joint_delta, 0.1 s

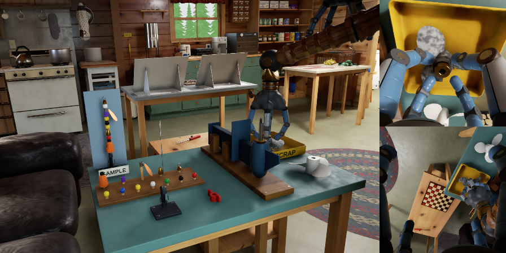R joints 14 89 -79 83 88 -101 -21, 717 53 423, 0 0 -100, 0 100 0, 195, tips 0 -110 179, 109 0 179, 0 109 179, -109 0 179. L joints -37 76 111 86 -76 -69 107, 707 298 65, 0 1 -100, 94 -33 0, 48, tips 0 34 179, 34 0 179, 0 -34 179, -34 0 179. Torso joints 415. Camera -388 605 439, 96 0 -29, -2 -100 -3

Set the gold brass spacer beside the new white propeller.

L500501499502499498499492t500495500i495500500m500504500r506500500
